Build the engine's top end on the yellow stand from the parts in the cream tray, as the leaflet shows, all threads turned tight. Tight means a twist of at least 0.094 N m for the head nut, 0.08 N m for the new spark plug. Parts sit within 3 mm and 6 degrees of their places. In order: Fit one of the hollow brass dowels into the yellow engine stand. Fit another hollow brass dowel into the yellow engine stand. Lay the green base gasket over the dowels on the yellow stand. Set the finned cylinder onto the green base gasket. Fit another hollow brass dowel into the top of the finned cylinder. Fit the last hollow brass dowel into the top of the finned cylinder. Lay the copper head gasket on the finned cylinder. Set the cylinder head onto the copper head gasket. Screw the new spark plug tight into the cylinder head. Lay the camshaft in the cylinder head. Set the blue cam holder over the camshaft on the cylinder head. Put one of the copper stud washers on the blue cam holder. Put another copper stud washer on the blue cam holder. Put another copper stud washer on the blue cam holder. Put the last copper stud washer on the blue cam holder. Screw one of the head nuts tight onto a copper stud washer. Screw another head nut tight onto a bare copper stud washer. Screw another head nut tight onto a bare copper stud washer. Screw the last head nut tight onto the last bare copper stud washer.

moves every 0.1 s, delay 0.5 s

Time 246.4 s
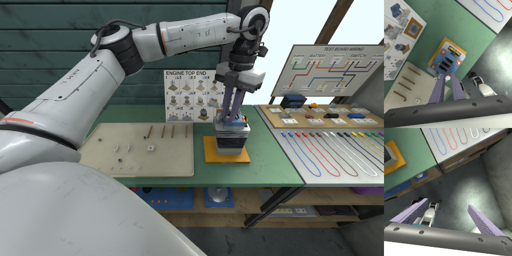C542 R610556259500600500583500444128e611495184 L533573345500600500576500435019e460518334 E534542

L500500500500448500500e499491497
L500500500500451500481
L500500500500469500500
L500500500500489500500
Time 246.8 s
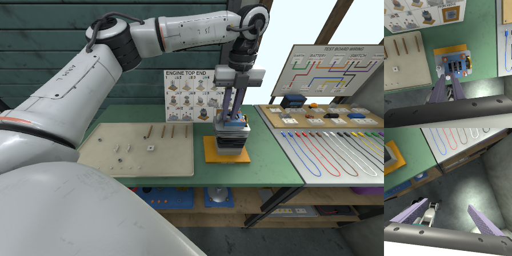C542 R610556259500600500583500444128e611495184 L533573345500600500600500509019e459515334 E534542

hold
L500500500500504500500
L500500500500523500500
L500500500500543500500
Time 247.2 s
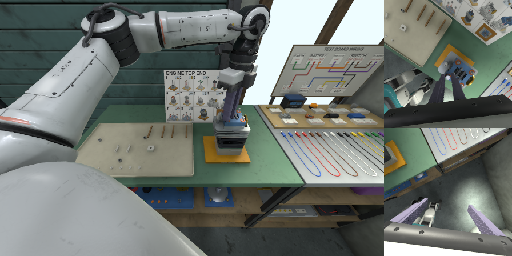C542 R610556259500600500583500444128e611495184 L533573345500600500568500574019e460512333 E534542

L500500500500551500500
L500500500500553500500
L500500500500553500500
L500500500500553500500
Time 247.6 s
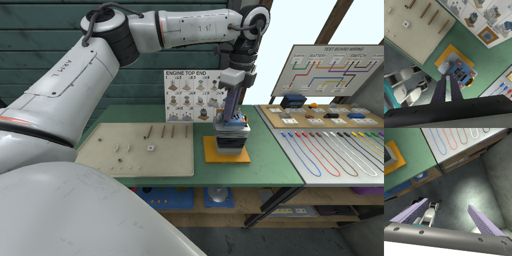C542 R610556259500600500583500444128e611495184 L533573345500600500570500572012e460512332 E534542

L500500500500553499500
L500500500499553499500
L500500500500553500500
L500500500500553500500e501501500
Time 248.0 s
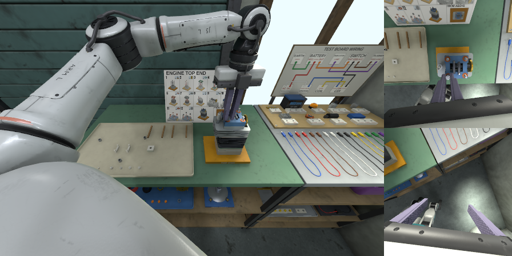C542 R610556259500600500583500444128e611495184 L533573345500600500600500503012e460514333 E534542

L500500500500553500500
L500500500500553500500
L500500500500553500500
L500500500500553500500
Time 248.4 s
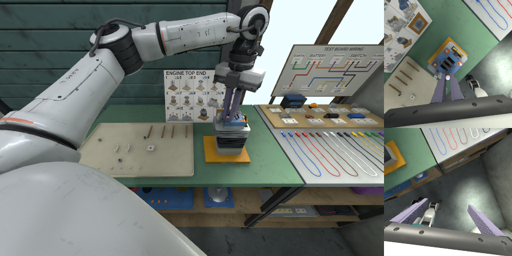C542 R610556259500600500583500444128e611495184 L533573345500600499571500430012e460517334 E534542

L501500500500553500500
L500500500500553500500
L500500500499553500500
L500500500499553500500
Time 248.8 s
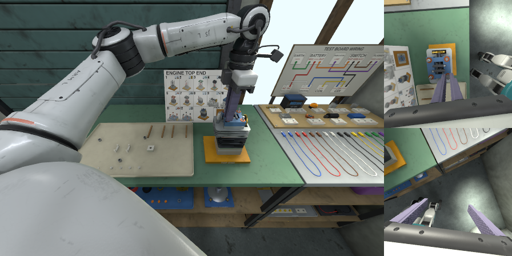C542 R610556259500600500583500444128e611495184 L533573345500600500499500400012e460518335 E534542

L500500500500553499500
L500500500500553499500e499499500
L500500500500553500500
L500500500500553500500
